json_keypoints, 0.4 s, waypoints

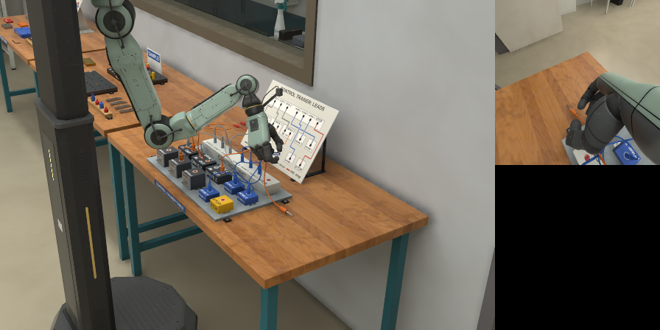R 503 -309 188, 54 -17 -83, -71 -62 -34, 14, tips 22 33 129, 23 79 131, 8 53 90, -13 48 80. Base. Camera -595 -1842 1078, 48 76 -44, 85 -53 1
{"arm": {"points": [437.8, -288.9, 287.1, 514.5, -298.5, 193.7, 490.8, -319.4, 182.4], "thumb": [22.3, 33.4, 128.8], "index": [23.0, 79.4, 130.7], "middle": [8.3, 52.8, 89.9], "ring": [-13.3, 48.4, 79.7]}, "base": [0.0, 0.0, 0.000]}

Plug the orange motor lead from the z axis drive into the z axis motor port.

{"arm": {"points": [451.2, -275.0, 207.3, 500.4, -321.1, 106.7, 468.7, -330.5, 101.0], "thumb": [22.5, 32.8, 129.2], "index": [22.9, 79.9, 130.6], "middle": [8.3, 52.9, 90.1], "ring": [-13.3, 48.4, 79.8]}, "base": [0.2, 0.0, 0.000]}
